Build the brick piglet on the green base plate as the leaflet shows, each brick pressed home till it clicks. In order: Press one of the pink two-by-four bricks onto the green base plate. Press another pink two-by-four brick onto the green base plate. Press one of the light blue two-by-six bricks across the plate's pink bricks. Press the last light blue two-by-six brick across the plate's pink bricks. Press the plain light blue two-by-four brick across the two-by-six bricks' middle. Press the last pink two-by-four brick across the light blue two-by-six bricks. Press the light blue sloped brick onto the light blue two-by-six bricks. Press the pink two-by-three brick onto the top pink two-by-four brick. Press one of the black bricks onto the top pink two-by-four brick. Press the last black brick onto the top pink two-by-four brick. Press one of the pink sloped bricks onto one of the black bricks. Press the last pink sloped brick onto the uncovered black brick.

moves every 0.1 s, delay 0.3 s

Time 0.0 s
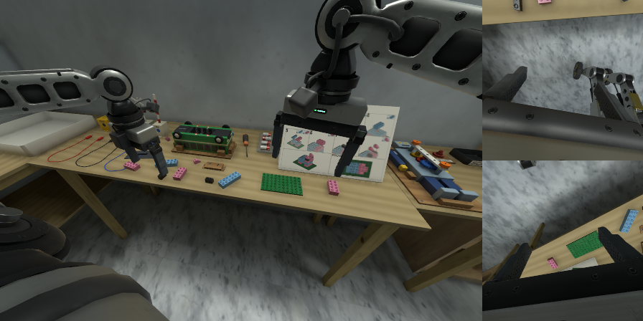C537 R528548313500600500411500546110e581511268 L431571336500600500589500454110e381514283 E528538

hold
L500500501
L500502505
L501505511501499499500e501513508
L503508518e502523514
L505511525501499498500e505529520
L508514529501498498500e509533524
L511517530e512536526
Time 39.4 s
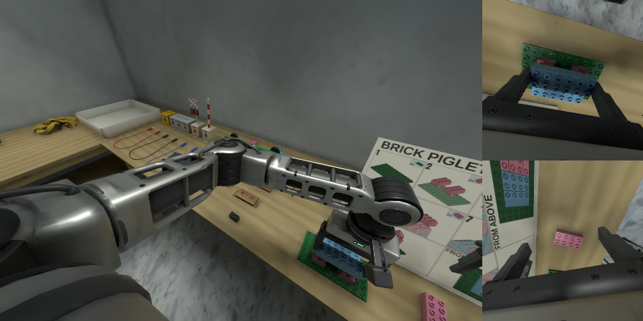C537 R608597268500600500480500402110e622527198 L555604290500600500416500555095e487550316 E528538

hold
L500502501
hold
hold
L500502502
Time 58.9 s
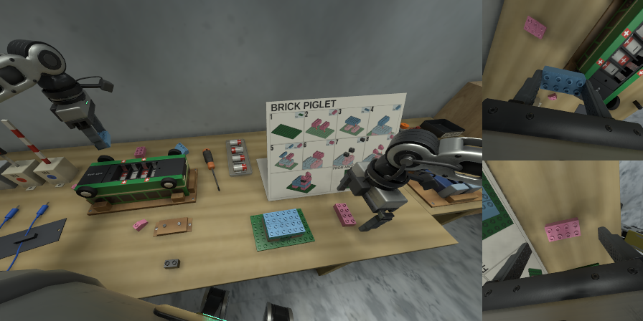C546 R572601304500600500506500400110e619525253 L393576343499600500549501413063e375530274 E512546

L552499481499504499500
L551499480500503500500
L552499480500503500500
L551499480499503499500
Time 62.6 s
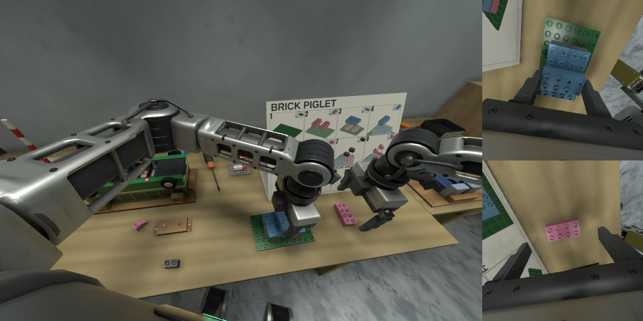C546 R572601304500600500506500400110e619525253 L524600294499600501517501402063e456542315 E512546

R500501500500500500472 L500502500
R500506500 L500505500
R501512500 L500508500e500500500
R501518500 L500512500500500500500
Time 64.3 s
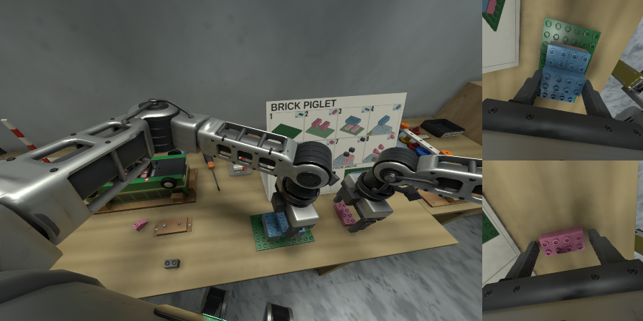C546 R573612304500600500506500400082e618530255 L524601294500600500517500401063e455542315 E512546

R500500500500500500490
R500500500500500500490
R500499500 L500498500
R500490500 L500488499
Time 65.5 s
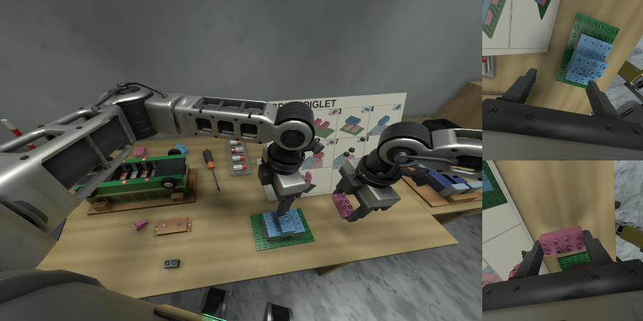C546 R559594301501600500511500401063e615522260 L513589309500600500527500404082e441535317 E512546

R452496491500497501500 L463504544500492500500
R463503493500497501500 L462504542501493500500
R476509495 L460504541501493500500
R489508498 L459504539500492500500
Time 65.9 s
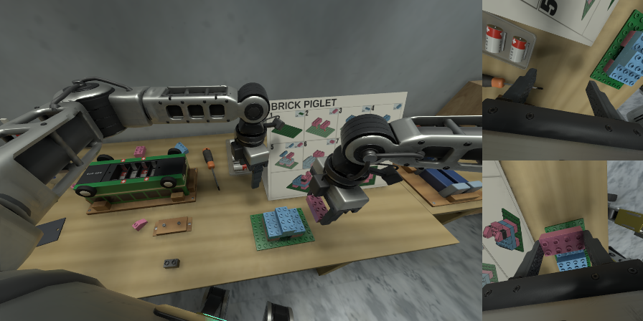C546 R539590297501600500515500401063e605520273 L497590328500600499538499408082e426535315 E512546

R497504499 L458504538500492501500
R500501500 L457503536500492501500e481495493
L456503535501492500500
L454503533501492500500
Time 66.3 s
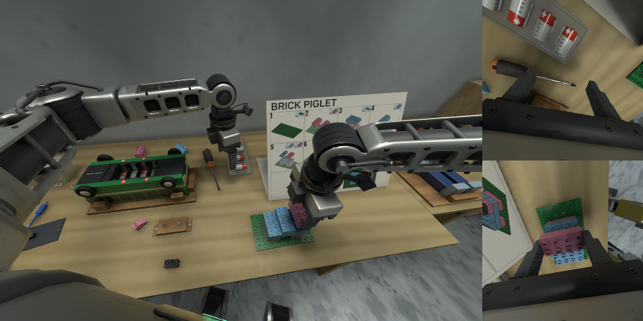C546 R532593295500600500517500401063e600521278 L482591343500600499547499412082e417535312 E512546

L453504531500492500500
L452504530500492500500
L452505530500492500500
L452506529500492501500
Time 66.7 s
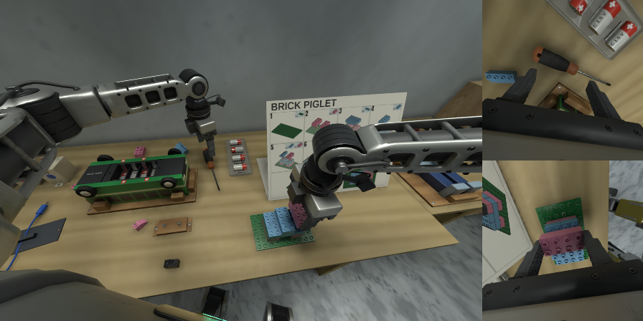C546 R532593295500600500517500401063e600521278 L462593357500600500557500418082e409534309 E512546

L454509527501493501500
L464513521501494500500e502501502
L477516514501495500500
L490510507
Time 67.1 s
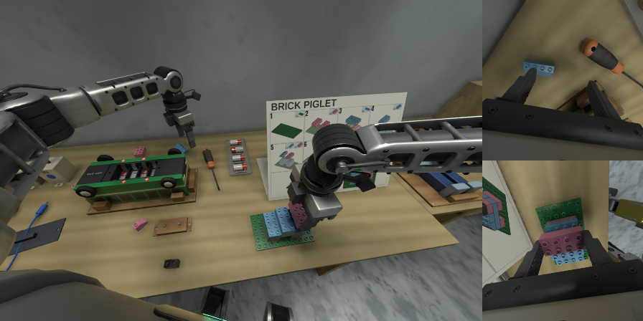C546 R532593295500600500517500401063e600521278 L439596371500600499567500426082e406536307 E512546

hold
L500500500
hold
hold
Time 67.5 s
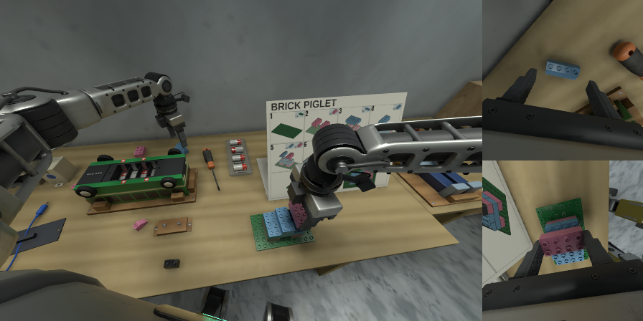C546 R532593295500600500517500401063e600521278 L433600374500600500571500429082e407536307 E512546

R500503500
R500507500
R500511500
R500513500
R500511500
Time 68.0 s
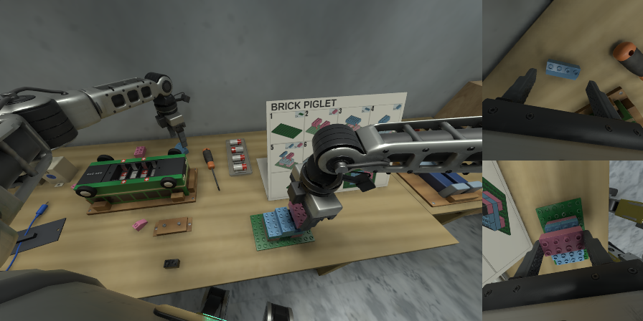C546 R532594295500600500517500401063e600522278 L433600374500600500571500429082e407536307 E512546

R499508499
R499504500
hold
hold
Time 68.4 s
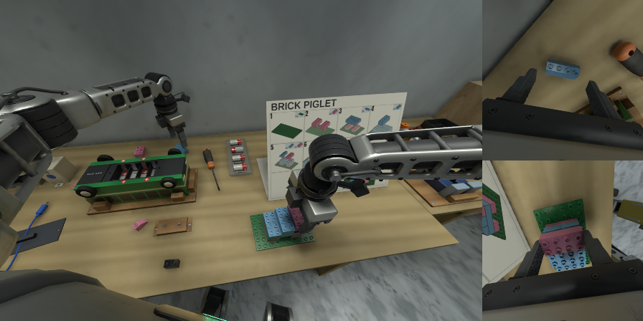C546 R532599295500600500517500401063e599525278 L433600374500600500571500429082e407536307 E512546

hold
R500504500 L500506500
R500508500 L500513500
R500512500 L500519501
R500515500 L500522501
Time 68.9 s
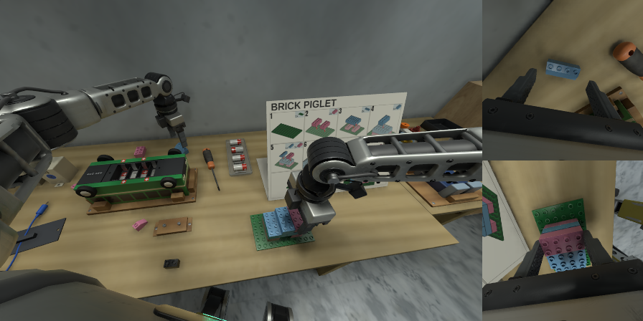C546 R532600295500600500517500401063e599525278 L433600374500600500571500429082e407537307 E512546

R500514500 L501520501
R500512500 L500516501
R500506500 L500509501
R500501500 L500503501499500500500
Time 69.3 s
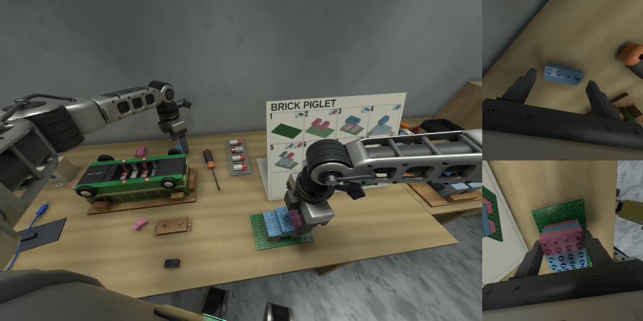C546 R532601296501600500517500401063e599526279 L433609375500600500571500429082e409541308 E512546

R500500500
L501499500
hold
hold
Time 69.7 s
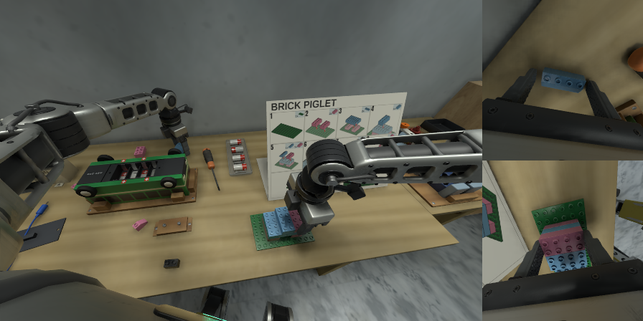C546 R532601295501600500517500401063e599526279 L432612374500600500571500429082e410542308 E512546

R500500499499500500515 L500500500500500500460
L500500500500500500460
L500500500500500500460
L500500500500500500490
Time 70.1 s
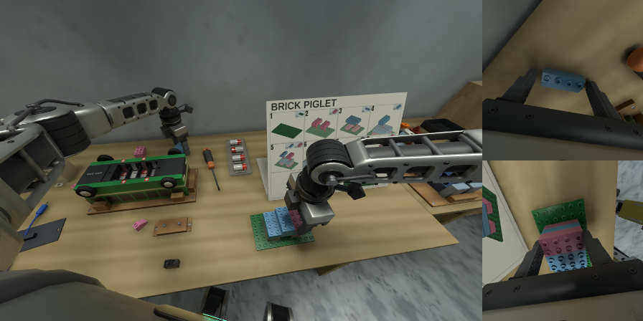C546 R532601295500600500517500401063e599526279 L433611374500600500570500429082e410542308 E512546

L500500500500500500490
L500500500500500500490
R500498500 L500499500
R500490500e501492499 L500489500
R501480501501498500500e503486497 L502476499500501500500
R507469506501490500500e506481493 L511466492500504500500
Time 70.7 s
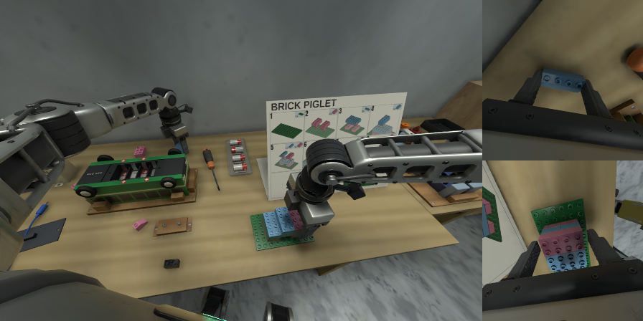C546 R532601295501600499517499401078e599526279 L433611374500600500570500429063e410542308 E512546

R514463512500481500500 L523464485500507500500
R522466519500475500500 L535473477500508500500
R529472523500471500500 L543485472500507500500
R533476527500470500500 L546493470500507500500e503497502
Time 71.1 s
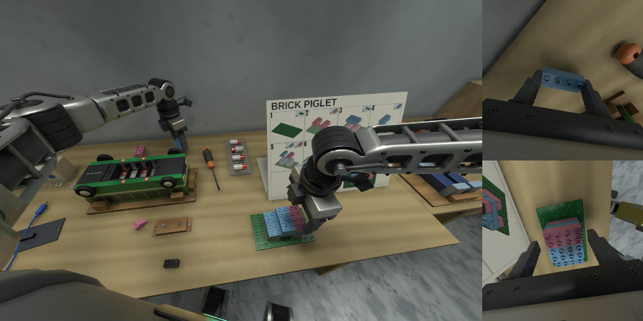C546 R534590297500600500526500404078e602519276 L436601372500600500568500426063e406536307 E512546

R534479528500470500500 L546495469499508500500e507498504
R534480528500470500500 L545497468499508500500e509498505
R535480529500470500500 L544497467499508500500
R535481529500470499500 L543496465500508499500
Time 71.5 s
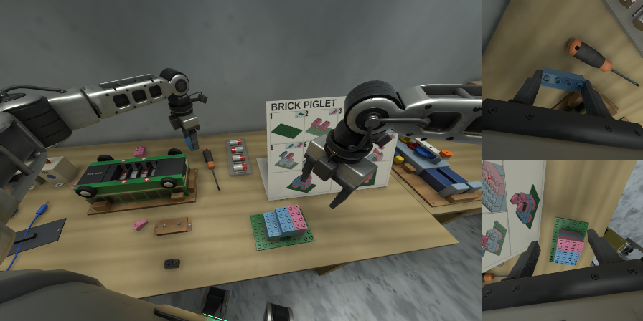C546 R546579307500600500563500422078e608516269 L454595361499600501559501419063e406535307 E512546

R534486527500471499500 L542496464500508499500
R526495522500476500500 L541497462499508500500
R517504515500483500500 L540497461499508500500
R508506507501491499500 L538497460500507500500e521498508
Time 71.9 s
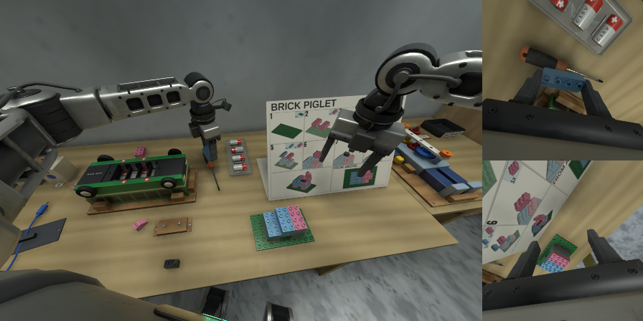C546 R561570320500600500590499456078e609514267 L473593346500600501549501413063e412535310 E512546

L536497459500507500500
L534496457499508500500
R500500500500500500500 L533496456499508500500
L532496455500508500500
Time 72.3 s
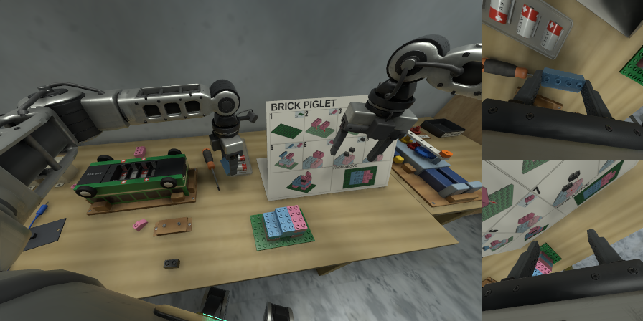C546 R567571325500600500597500476078e609516267 L488592332499600500540501408063e419535313 E512546

L532497454500508500500
L531499454499508499500
L529502456499507499500
R500500500 L522508466500506500500
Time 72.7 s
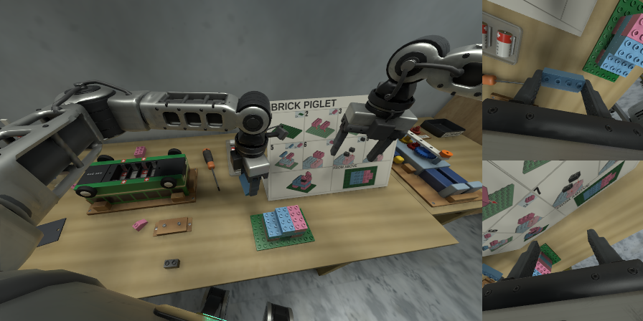C546 R567571325501600500597499476078e609516267 L503590313499600500529501404063e431536316 E512546

L514512477500505500500
L507509489
L502504497
hold
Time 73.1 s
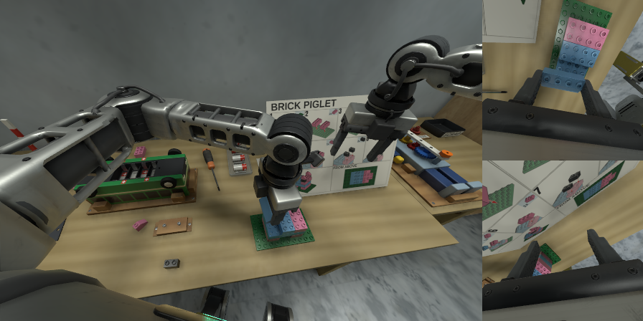C546 R567571325501600500597499476078e609516267 L515591296499600500519500402063e446538317 E512546

hold
L500504500
L501508500
L501511500e500501500
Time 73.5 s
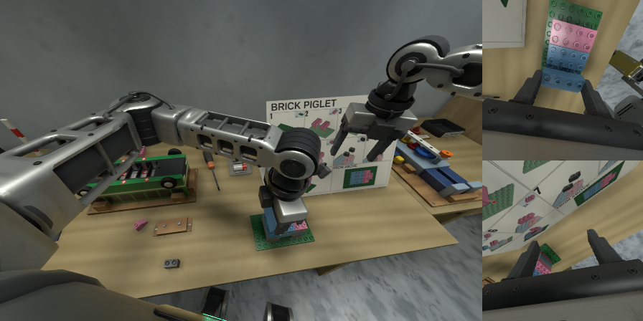C546 R567571325501600500597499476078e610516267 L517593293500600500517500401063e448540316 E512546

L501512500e500501500
L501511500e501504499
L501509500
hold
